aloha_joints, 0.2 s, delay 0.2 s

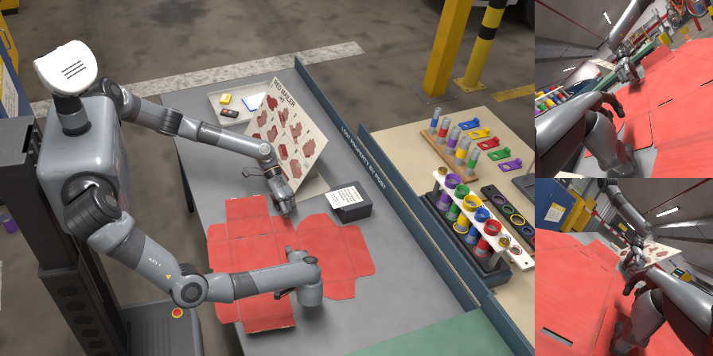R joints 32 23 -19 53 94 -73 -93, 576 -124 22, 3 40 -91, 7 91 40, 29, tips 17 15 108, 27 78 109, 6 44 75, -13 41 66. L joints 30 31 -37 69 98 -49 -74, 591 95 29, 11 -33 -94, -27 90 -35, 30, tips 17 -15 108, 27 -78 109, 6 -44 75, -13 -40 66. Torso joints 766. Base. Camera 327 -996 1353, 13 69 -71, 98 -19 0
[0.525, 0.549, -0.638, 1.206, 1.718, -0.859, -1.287, 0.31, 0.017, -0.015, 0.108, 0.027, -0.078, 0.109, 0.006, -0.044, 0.075, -0.013, -0.040, 0.066, 0.559, 0.394, -0.336, 0.924, 1.645, -1.272, -1.619, 0.31, 0.017, 0.015, 0.108, 0.027, 0.078, 0.109, 0.006, 0.044, 0.075, -0.013, 0.041, 0.066, 0.766, 0.000, 0.000, 0.000]

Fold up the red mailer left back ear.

[0.559, 0.487, -0.621, 1.057, 1.740, -0.886, -1.387, 0.31, 0.017, -0.014, 0.108, 0.027, -0.078, 0.109, 0.006, -0.044, 0.075, -0.013, -0.041, 0.067, 0.587, 0.374, -0.327, 0.841, 1.661, -1.282, -1.675, 0.35, 0.014, 0.010, 0.108, 0.026, 0.077, 0.109, 0.006, 0.044, 0.075, -0.013, 0.041, 0.066, 0.765, 0.000, 0.000, 0.000]
